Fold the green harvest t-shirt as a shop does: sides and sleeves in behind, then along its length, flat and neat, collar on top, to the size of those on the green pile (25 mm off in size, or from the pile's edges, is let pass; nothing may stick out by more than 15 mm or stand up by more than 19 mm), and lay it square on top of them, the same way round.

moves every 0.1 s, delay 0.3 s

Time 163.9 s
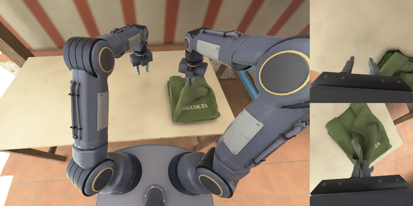C559 R548620350512599500586490451006e559531280 L486636386500600500592500540043e463553315

R509492485501507504500 L508501503500503500500
R508493486501507504500 L507501502500503500500
R507493487500507504500 L506500501500503500500
R506494489500506503500 L505500500
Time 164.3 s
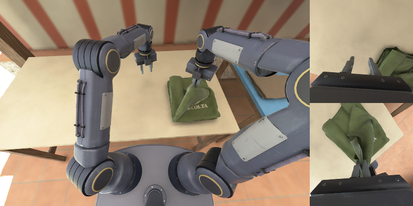C559 R552617344505600500580496440006e566530272 L491637388500600500594500535043e466556317

R504496493500503502500
hold
hold
hold
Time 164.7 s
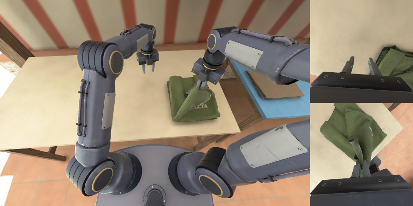C559 R555615340500600501575500434006e570530267 L493637389499600500595501532043e467557318

hold
R499499499
R498499499 L498499499
hold
